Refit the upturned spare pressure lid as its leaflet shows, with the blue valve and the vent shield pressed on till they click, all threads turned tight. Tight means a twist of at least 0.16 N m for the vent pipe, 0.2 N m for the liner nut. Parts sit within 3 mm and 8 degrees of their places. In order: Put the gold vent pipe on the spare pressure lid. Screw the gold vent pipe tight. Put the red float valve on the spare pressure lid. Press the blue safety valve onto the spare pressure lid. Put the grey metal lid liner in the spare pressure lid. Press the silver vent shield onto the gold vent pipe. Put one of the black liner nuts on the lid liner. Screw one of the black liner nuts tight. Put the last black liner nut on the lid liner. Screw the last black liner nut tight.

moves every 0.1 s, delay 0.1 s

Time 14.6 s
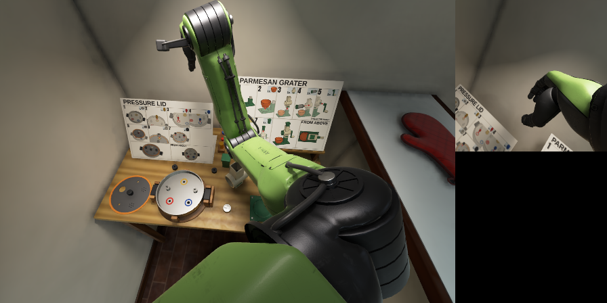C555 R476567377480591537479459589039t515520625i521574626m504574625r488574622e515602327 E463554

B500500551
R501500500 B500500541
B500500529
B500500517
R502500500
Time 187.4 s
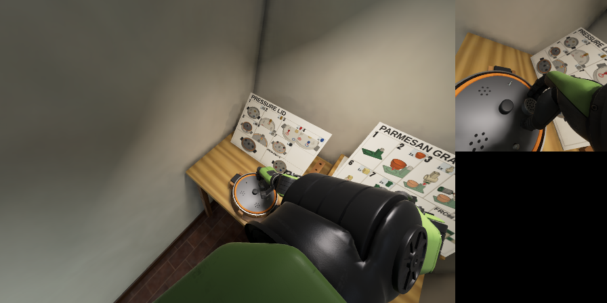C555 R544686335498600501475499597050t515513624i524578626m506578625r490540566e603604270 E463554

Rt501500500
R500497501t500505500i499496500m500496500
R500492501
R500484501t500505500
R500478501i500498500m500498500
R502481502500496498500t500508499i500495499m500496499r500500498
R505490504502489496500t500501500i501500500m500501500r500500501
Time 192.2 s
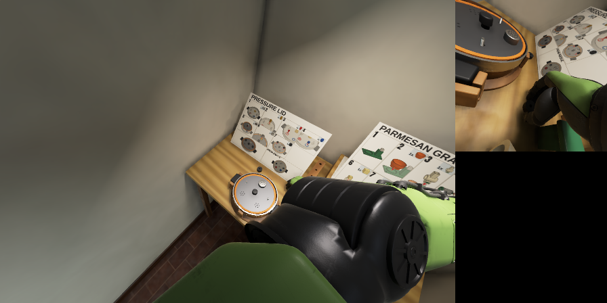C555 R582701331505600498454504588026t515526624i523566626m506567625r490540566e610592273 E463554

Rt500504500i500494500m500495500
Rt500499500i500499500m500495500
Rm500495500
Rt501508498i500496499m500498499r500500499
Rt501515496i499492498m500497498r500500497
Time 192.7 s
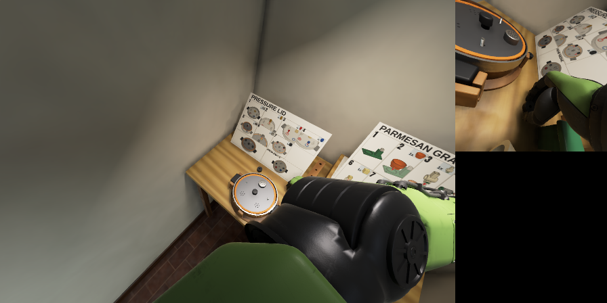C555 R582701331505600498454503588022t515526625i524563626m507561626r490540566e610592273 E463554

Rt501512497i499494498m500499498
Rt501512497i499493498m499496498r500500497
Rr500500497
Rt501512497i499492498r500500497
Rr500500497
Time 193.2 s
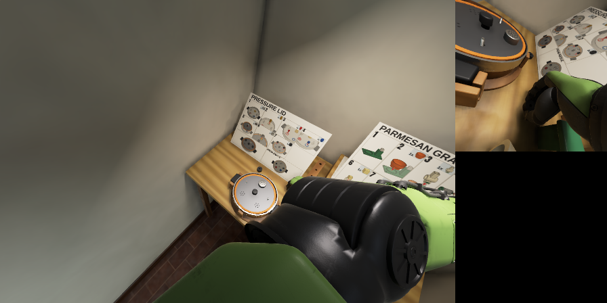C555 R582701331505600498454504588019t515529624i524563626m506562625r490540561e610592273 E463554

Rt502513497r500501497
R500497500500499500500r500501497
R500494500499497500500i498491497m500495498
R500488500498494500500t502513497r500501498
R500483501497491500500
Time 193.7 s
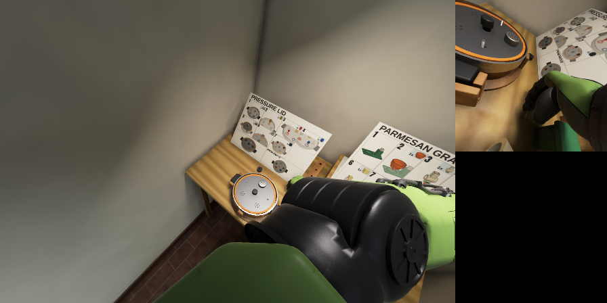C555 R582699331505600498451504587018t515529624i524563626m506561625r490541557e610591274 E463554

R493479508498489496500t502514496r500501499
R481478520502489491500t502515496r500501499
R471475528506493488500
R466472530507498489500i498490497
R465468527507503492500t503516496
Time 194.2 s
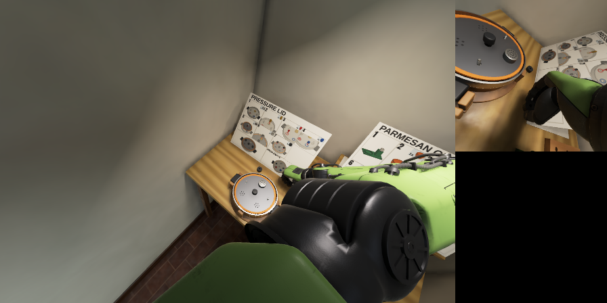C555 R574688340518598502439509579018t515529624i524562626m506561625r490543555e612580287 E463554

R465464521506509494500m500495498
R469463515506514497500
R474462509506517499500
R482470505505514499500
R492485501503507499500
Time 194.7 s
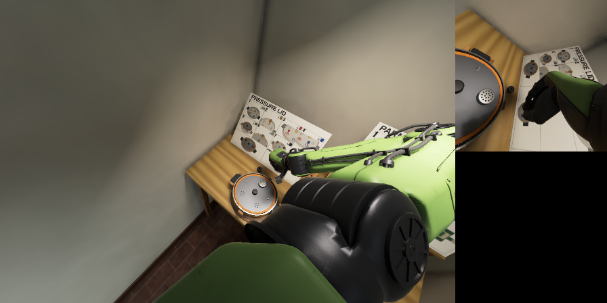C555 R558669348526596508457504590018t515529624i523563626m506561625r490543555e608572300 E463554

R499497500501502500500
hold
hold
hold
hold
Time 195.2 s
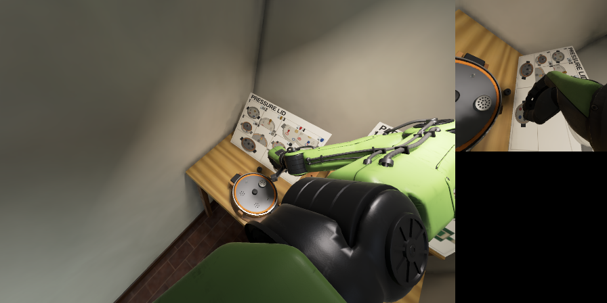C555 R557667349526596509461502592018t515529624i523563626m506561625r490543555e607571302 E463554

hold
hold
B499500500
B491500500
Rt501516495i499489496 B477500500
B461500502
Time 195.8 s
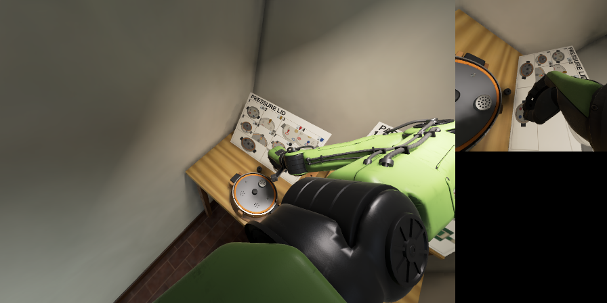C555 R558667348527596509461503592018t515529624i523563626m506561625r490543555e608571301 E463554

B450500505
B446499504
B447499504
B455499502
B467499501
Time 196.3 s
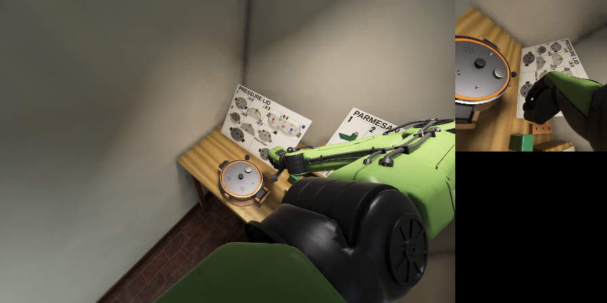C555 R557667349526596509461502592018t514529624i524562625m506561625r490543555e608571301 E463554

B484499500
B495499507
B498499521
Rt504516495 B496499540
R499499499 B494499554
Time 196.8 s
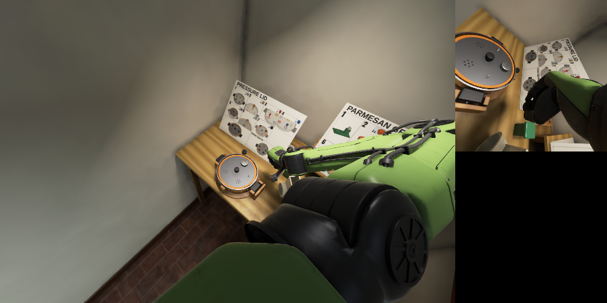C555 R557667349526596509461502592018t514529624i524562625m506561625r490543555e607571302 E463554

B493499559
B493499557
B494499546
B496499530
hold
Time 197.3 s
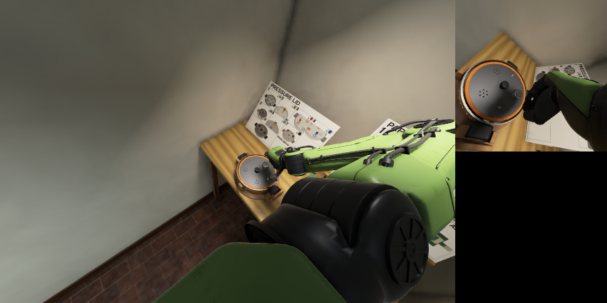C555 R557667349527596509461502592018t515529624i524563626m506561625r490543555e608571302 E463554

hold
R501500499
hold
hold
B500500500
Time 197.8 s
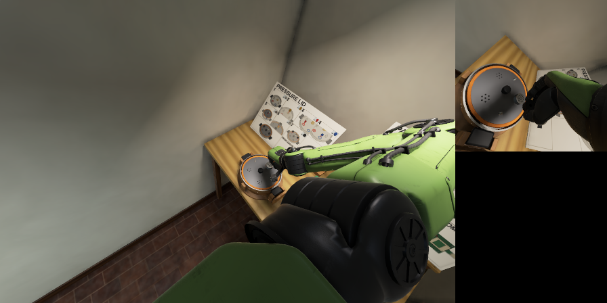C555 R557667349527596509461502592018t515529624i524563626m506561625r490543555e607571302 E463554

R500503500e500503500
R500510500i497488496e500510500
R500516500e500516501
R499517500e500517501
R499512500e500512501
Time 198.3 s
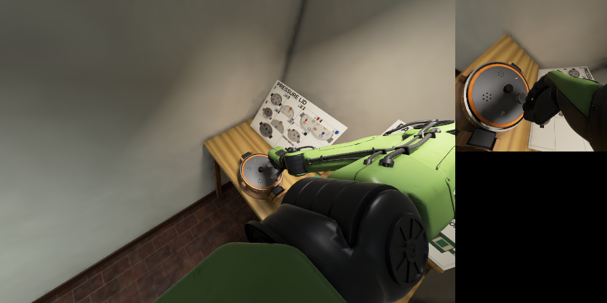C555 R558667349526596509461502592018t515529624i523563626m506561625r490543555e608571302 E463554

Re500504501
hold
hold
hold
hold
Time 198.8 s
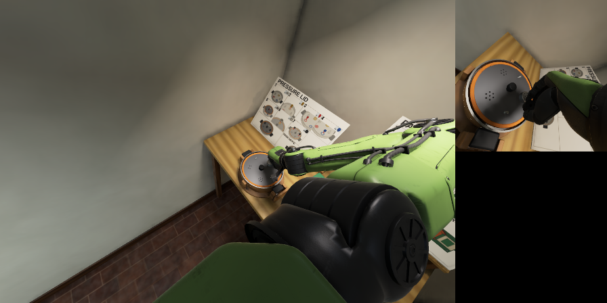C555 R557667349527596509461502592018t515529624i523563626m506561625r490543555e608571302 E463554

R499499497499507504500
R498498493498513508500t501516496m500496499
R497499491498516510500
R498500491498516510500
R498501491497515510500
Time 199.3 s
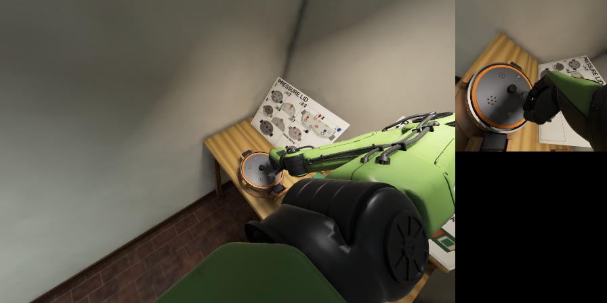C555 R556666346518598503475501597018t514529624i523563625m506562625r490543555e607569304 E463554

R499502493497515510500
R499504494497513510500
R500506496497508509500
R500512498498497505500
R500516499499488502500
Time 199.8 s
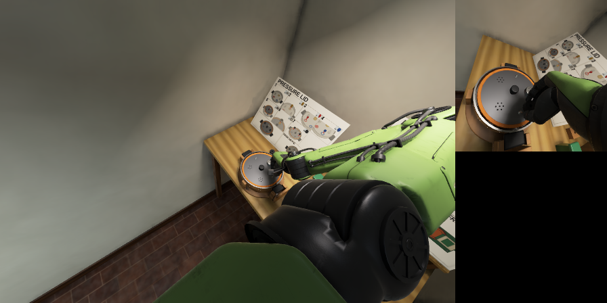C555 R555668342500600496498504600018t514529624i523563625m506562625r490543555e606566305 E463554

R500512499500490501500
hold
hold
hold
R498502500502500499500
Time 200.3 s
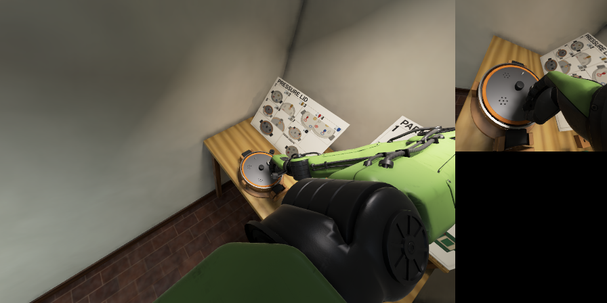C555 R555673342498600495486505599018t514529624i523563625m506562625r490543555e609573298 E463554

R498504499503499498500t503516495
R499504499
R499504500501500500500
R499504500
R499504500
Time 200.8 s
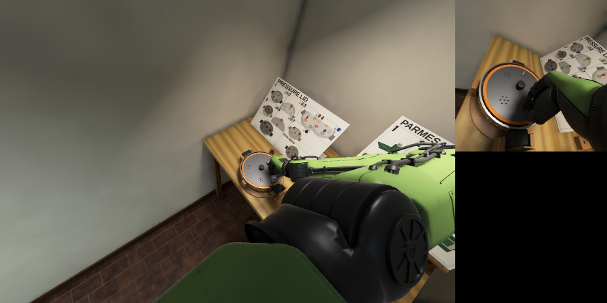C555 R555675342500600498485502599018t514529624i523563626m506562625r490543555e610579292 E463554

R500503500
R500503500501500500500
hold
R501503500500500500500
hold
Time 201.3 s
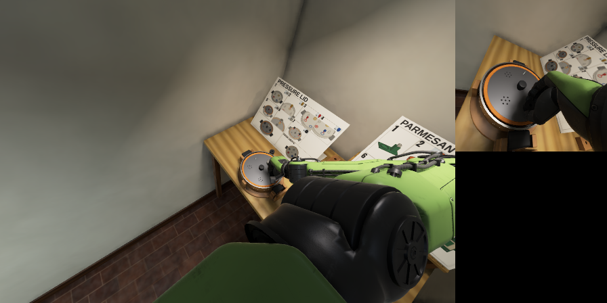C555 R554675342500600499486501599018t514529624i523563625m506561625r490543555e610582290 E463554

hold
R502499500499500500500
R502496500
R501496501499500500500
hold
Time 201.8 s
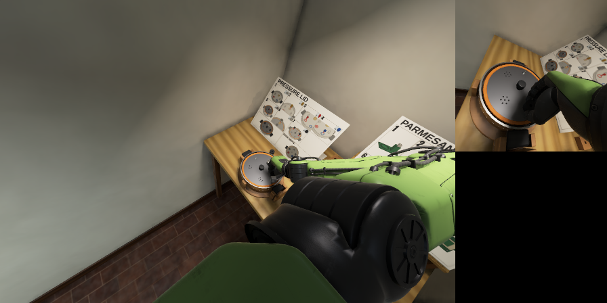C555 R555675342500600498485502599018t514529624i523563625m506562625r490543555e610579292 E463554

hold
hold
hold
hold
R500500500
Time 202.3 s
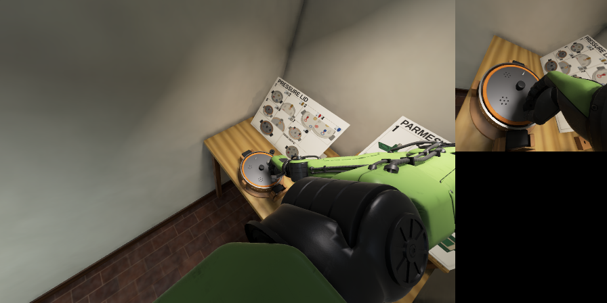C555 R555674342500600498485502599018t514529624i523563625m506562625r490543555e610578293 E463554

hold
Rt504515496m500495498
hold
hold
R500500499499499500500
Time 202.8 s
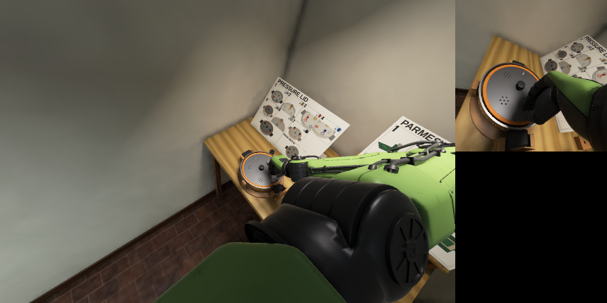C555 R555674342500600497485502599018t515529624i523563625m506561625r490543555e610578293 E463554

hold
R500501500500500500500
R500503500
R500504499t501516496
R500504499
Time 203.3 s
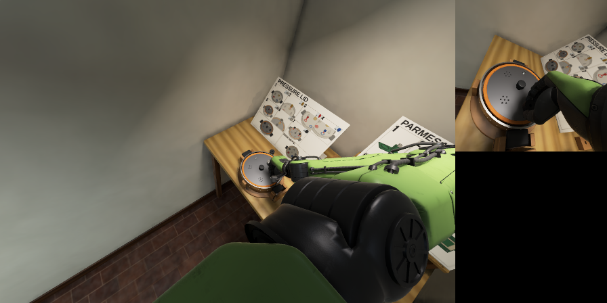C555 R555675342500600497485503599018t516529624i523563625m506561625r490543555e610578293 E463554

R500503500500500500500
R500504500500500500500
hold
hold
hold
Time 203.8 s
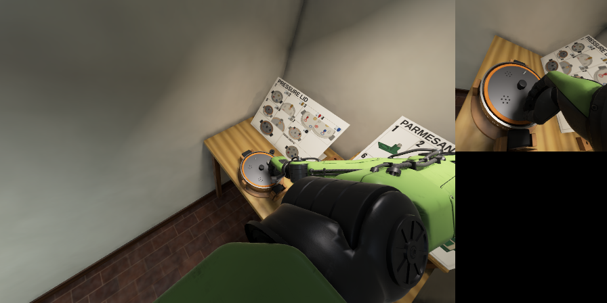C555 R555676342499600498485502599018t514528625i523562625m506560624r490543555e610581291 E463554

R501499501499500500500
R501496501498499500500
R501496501
hold
hold
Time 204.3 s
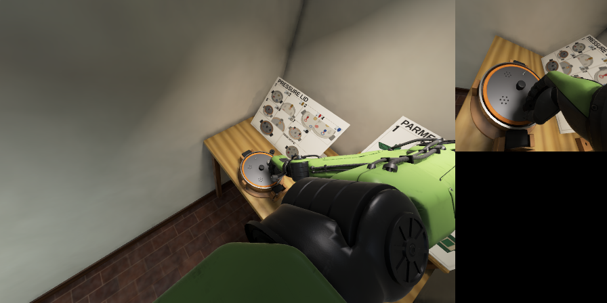C555 R555674342499600496484503599018t514528625i523562625m506561625r490543555e610577294 E463554

hold
hold
hold
hold
hold
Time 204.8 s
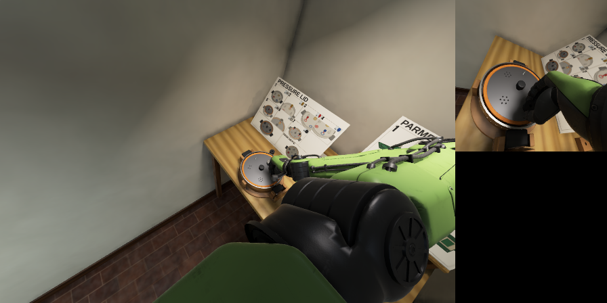C555 R555674342499600496484503599018t514528625i523562625m506561625r490543555e610576295 E463554

hold
R499500501
R499501501
R500502501500500501500
R500503500
R500504500501500500500
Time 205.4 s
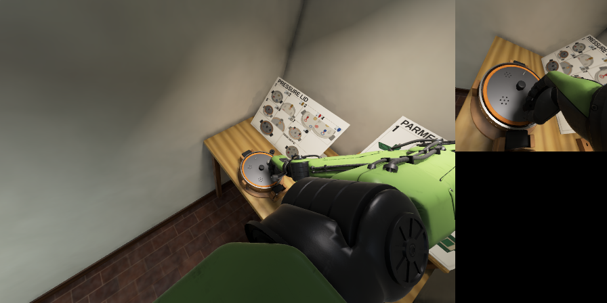C555 R555675342498600497483503599018t514528625i523562625m506561625r490543555e610577294 E463554

hold
R500502500
R499502500
hold
Rt504517495
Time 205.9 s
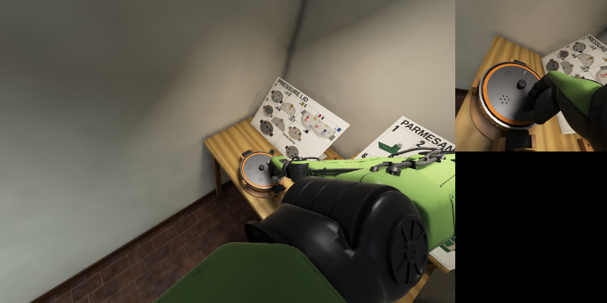C555 R555676342498600498483502599018t514528625i523562625m506561625r490543555e610580291 E463554

hold
R500500500
R500501500500499500500
R500503500
R500504500
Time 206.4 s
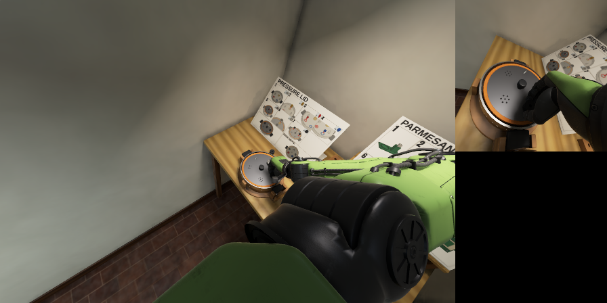C555 R555677342498600498483502598018t515528625i523562625m506561625r490543555e610581290 E463554

R500504500501503500500
R500502500501517500500
R500500499502532500500
R500500499501540500500
R499500500500541499500
